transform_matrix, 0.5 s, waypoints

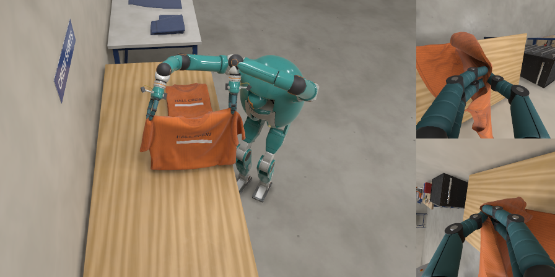R 751 -311 1179, 73 16 -66, -44 -63 -64, 0, tips 0 -4 145, 12 2 147, -12 4 147. L 501 -5 1186, 42 24 -88, 76 44 48, 0, tips 0 7 145, 12 -4 147, -12 -2 147. Base. Camera 1722 572 2375, -60 -35 -72, -53 85 3
right matrix: 0.519 -0.442 0.732 0.751 -0.761 -0.628 0.161 -0.311 0.389 -0.641 -0.662 1.179; gripper: 0.000; thumb: 0.000 -0.004 0.145; index: 0.012 0.002 0.147; middle: -0.012 0.004 0.147
left matrix: -0.499 0.761 0.415 0.501 0.867 0.440 0.235 -0.005 -0.004 0.477 -0.879 1.186; gripper: 0.000; thumb: 0.000 0.007 0.145; index: 0.012 -0.004 0.147; middle: -0.012 -0.002 0.147
base: 0.000 0.000 0.000

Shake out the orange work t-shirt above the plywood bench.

right matrix: 0.521 -0.440 0.731 0.720 -0.760 -0.629 0.163 -0.334 0.388 -0.641 -0.662 1.179; thumb: 0.000 0.025 0.126; index: 0.012 -0.020 0.133; middle: -0.012 -0.020 0.133
left matrix: -0.499 0.761 0.414 0.470 0.867 0.440 0.235 -0.027 -0.003 0.476 -0.879 1.187; thumb: 0.000 -0.022 0.127; index: 0.012 0.020 0.133; middle: -0.012 0.021 0.133
base: 0.028 0.021 0.000
